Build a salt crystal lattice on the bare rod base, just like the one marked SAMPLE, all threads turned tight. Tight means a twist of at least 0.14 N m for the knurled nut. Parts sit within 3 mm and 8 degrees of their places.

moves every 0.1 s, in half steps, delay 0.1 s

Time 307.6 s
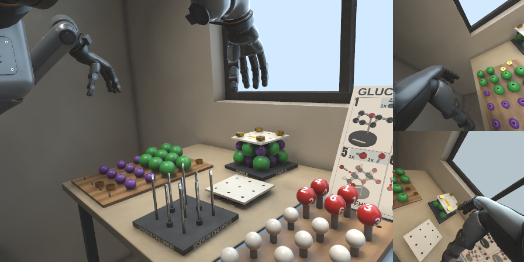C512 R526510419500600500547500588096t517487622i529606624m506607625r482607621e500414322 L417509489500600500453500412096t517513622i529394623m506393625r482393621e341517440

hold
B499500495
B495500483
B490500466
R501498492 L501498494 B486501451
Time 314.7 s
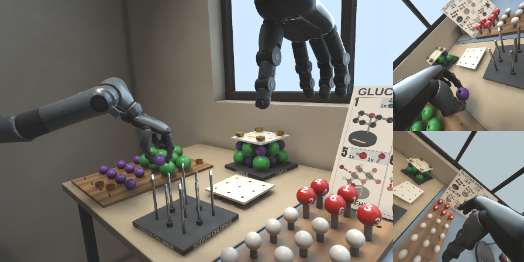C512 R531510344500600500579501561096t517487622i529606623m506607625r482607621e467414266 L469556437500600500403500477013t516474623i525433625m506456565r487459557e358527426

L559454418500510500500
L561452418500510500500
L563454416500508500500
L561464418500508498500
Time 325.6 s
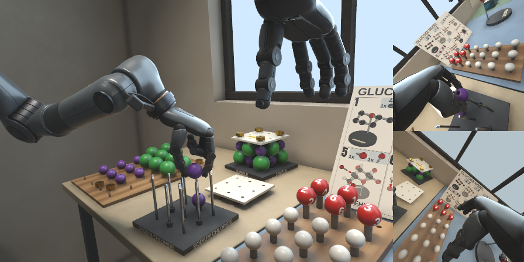C512 R531510344500600500579501561096t517487622i529606623m506607625r482607621e467414266 L495549387500600500401500489014t517477623i525438625m506455564r486458557e391522422

L500510500
L500512500
L500512500
L500512500
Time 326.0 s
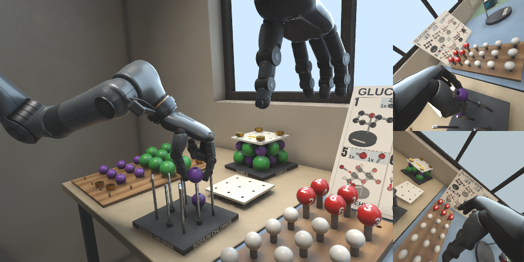C512 R531510344500600500579500561096t517487622i529606623m506607625r482607621e467414266 L495551387500600499401500489014t517477623i525438625m506455564r486458557e391522421

L498508500
hold
hold
L500500500
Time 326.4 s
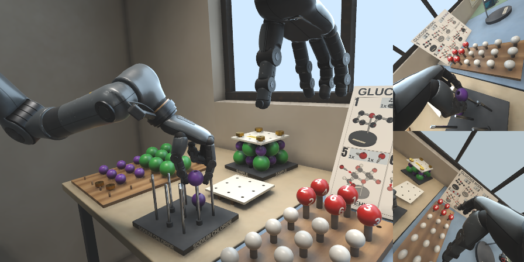C512 R531510344500600500579501561096t517487622i529606623m506607625r482607621e467414266 L495552387500600499401500489014t517477623i525438625m506455564r486458557e390523421

hold
L500508500
L500524500
L500542500
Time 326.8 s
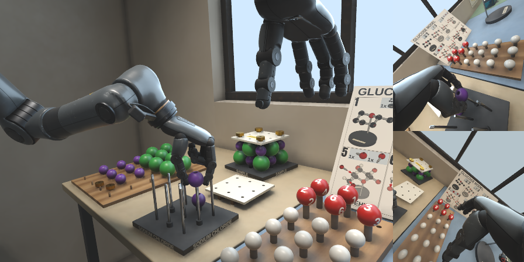C512 R531510344500600500579501561096t517487622i529606623m506607625r482607621e467414266 L495554387500600500401500489014t517477623i525438625m506455564r486458557e390523421

L498556500
L500556500t501492499i499508498
L500546500t500501500i500501500
L498530500i500499500
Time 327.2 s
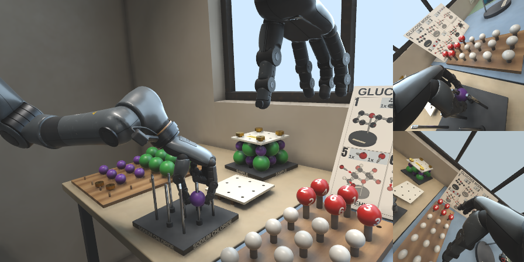C512 R531510344500600500579501561096t517487622i529606623m506607625r482607621e467414266 L495565387500600500401499489014t516477623i525437625m506455564r486458557e388524419

Lt500501500i500499500
Lt500502500i500498500
Lt500503500i500498500
Lt501505500i501491499m500501504r500501502
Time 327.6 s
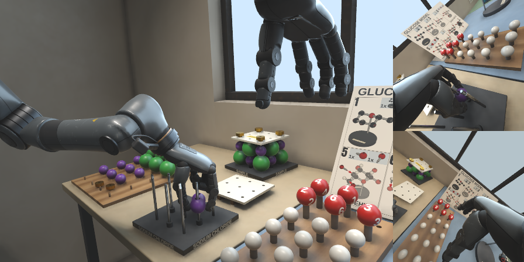C512 R531510344500600500579500561096t517487622i529606623m506607625r482607621e467414266 L495567387500600500401500489018t516480623i525435626m506455564r486458557e388525419

Lt501503500i501493499m500501505r500502508
Lt501501500m500502507r500501507
Lt500498500m500500509r500501506
L502498500t500497500m500499509r500500506
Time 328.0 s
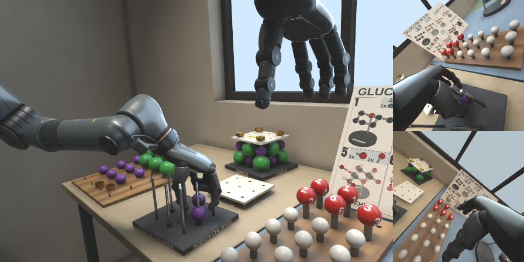C512 R531510344500600500579500561096t517487622i529606623m506607625r482607621e467414266 L495567387500600500401500489024t517483623i526427625m506457570r487459564e387525419

L502484500m500498508r500500506
L502462500m500498505r500500506e509492511
L502434500m500499503
L502412502m500499502
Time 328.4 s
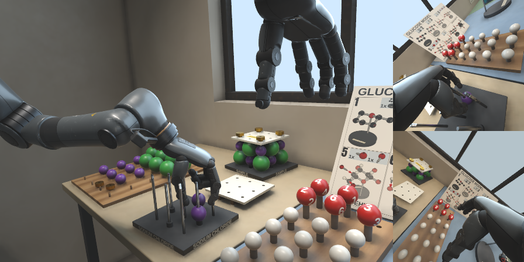C512 R531510344500600500579501561096t517487622i529606623m506607625r482607621e467414266 L495563387500600500401500489022t517480623i526427625m506455579r487460570e388524420

L491404515m500499502r500499500
L479414532m500500497r500500497
L465446557502498500500m500501495r500500496
L453478578m500502495r500500496
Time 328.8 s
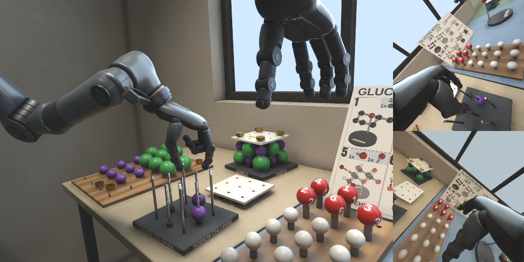C512 R531510344500600500579501561096t517487622i529606623m506607625r482607621e467414266 L492544392500600500401500489022t517480623i526427625m506455579r487460570e389522424

L445498587500498502500m500501497
L445506587
L445510587e427490539
L445510587500498500500e425486537
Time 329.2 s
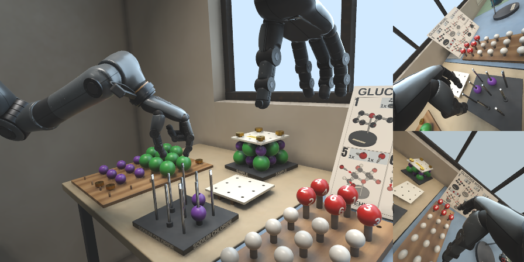C512 R531510344500600500579501561096t517487622i529606623m506607625r482607621e467414266 L481544410500600500401500487022t517480623i526427625m506456575r487460567e376522432

L445508587
L446510589500498500500
L446510589
L445510587500498500500
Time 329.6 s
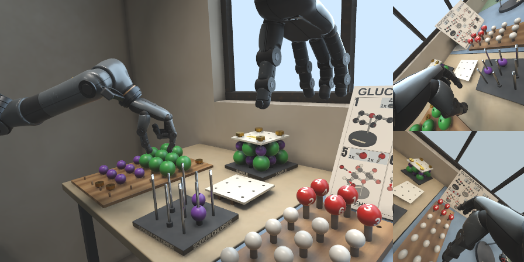C512 R531510344500600500579501561096t517487622i529606623m506607625r482607621e467414266 L469546429501600500401501486022t517480623i526427625m506456575r487460567e360518438

L445508587
L447508587500498500500
L446510589
L445512587500496502500
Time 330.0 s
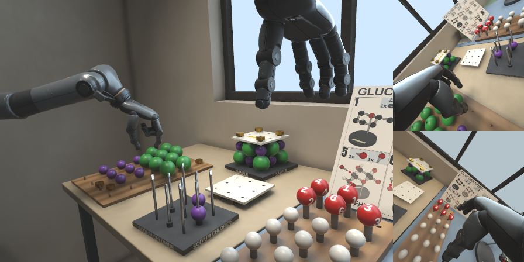C512 R531510344500600500579500561096t517487622i529606623m506607625r482607621e467414266 L457548448501600500401501485022t517480623i526427625m506456575r487460567e345513442

L449524583
L456542572500498500500
L470564549
L486578521
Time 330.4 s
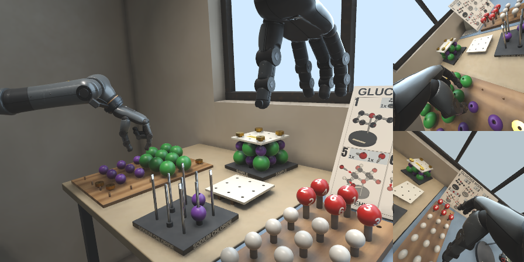C512 R531510344500600500579500561096t517487622i529606623m506607625r482607621e467414266 L447555465500600500401500483022t517480623i526427625m506456575r487460567e336507443

L496570504
L500550500
L500524500
L500508500
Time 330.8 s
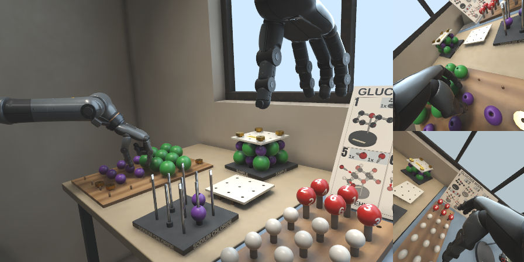C512 R531510344500600500579501561096t517487622i529606623m506607625r482607621e467414266 L446568466500600500401500484022t517480623i526427625m506456575r487460567e336510440

hold
hold
L500512496
L500526496t500498500i500502500
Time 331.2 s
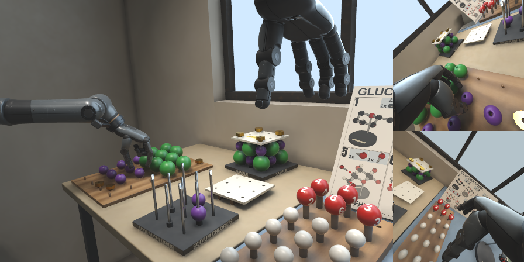C512 R531510344500600500579500561096t517487622i529606623m506607625r482607621e467414266 L446568466500600500401500484022t517480623i526427625m506456575r487460567e336511440

L500532496t500496500i500504500
L500528500t500496500
L500518500t500496500i500504500
Lt500501500i500504500
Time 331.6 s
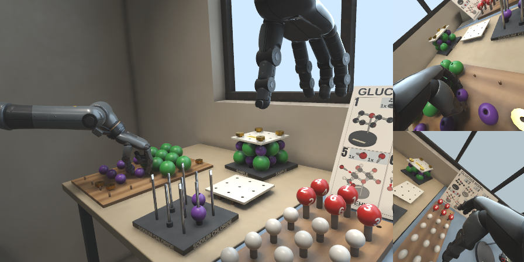C512 R531510344500600500579501561096t517487622i529606623m506607625r482607621e467414266 L446575466500600500401500484017t517477623i526431625m506456575r487460567e337513439

Li500504500
Lt500499500i500501500
Lt501492499i500504499m500500499r500500499
L500500500t501485497i499509497m500500497r500500497
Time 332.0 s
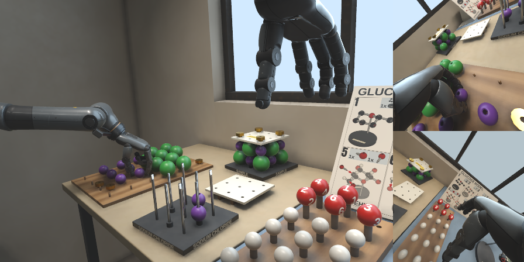C512 R531510344500600500579501561096t517487622i529606623m506607625r482607621e467414266 L446575466500600500401500484017t517478624i525433625m506456575r487460567e337513438

L500498500t501483496i499514496
L500484500m500500497r500500497
L502466496t503484497i499514496m500500497r500500497
L512450477500502500500m500500497r500500497
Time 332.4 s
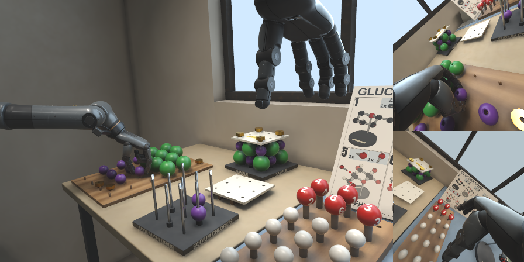C512 R531510344500600500579501561096t517487622i529606623m506607625r482607621e467414266 L446572465500600500401500483013t515475623i525434625m506456571r487459563e337513439

L522442456m500500497r500500497
L534448433t504485496m500500497r500500497
L541462418500502500500
L544468412i499515495m500500497r500499498
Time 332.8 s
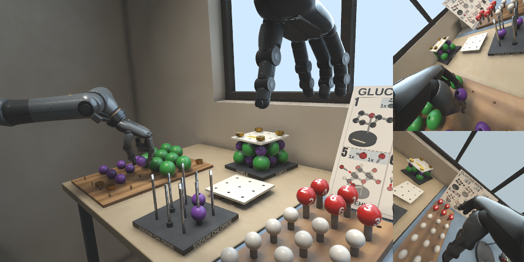C512 R531510344500600500579501561096t517487622i529606623m506607625r482607621e467414266 L451562454500600500401500484013t515474623i525434625m506456567r487459559e338513439

L544468412500502500500
L544468412500504502500
L542466412t505485496m500499498r500499499
L544466412500502500500
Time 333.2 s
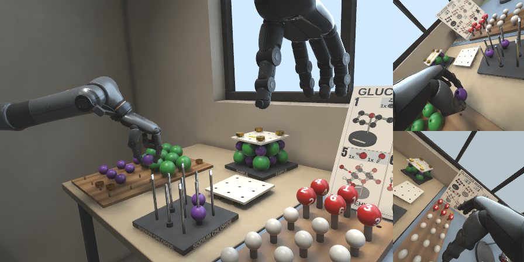C512 R531510344500600499579501561096t517487622i529606623m506607625r482607621e467414266 L461555436500600500401500486013t515474623i525434625m506456565r487458558e347518436

L544468412500502500500
L544468412
L542468412500504500500
L541468416
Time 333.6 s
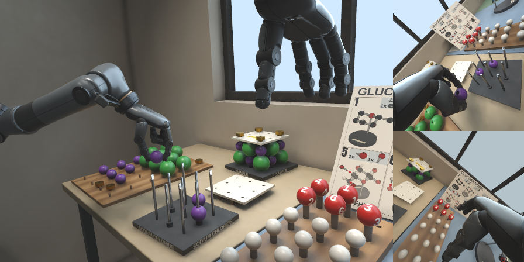C512 R531510344500600499579501561096t517487622i529606623m506607625r482607621e467414266 L471548417500600500401500487013t516475623i525434625m506455564r486458557e360523433

L537474422
L527492445
L515510469
L505512488
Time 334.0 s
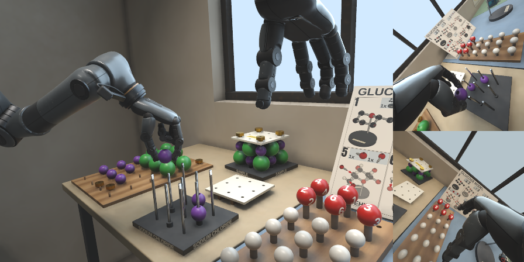C512 R531510344500600500579501561096t517487622i529606623m506607625r482607621e467414266 L478544403500600501401500488013t517475623i525434625m506455564r486458557e372525428

L500504496498502498500
hold
hold
hold
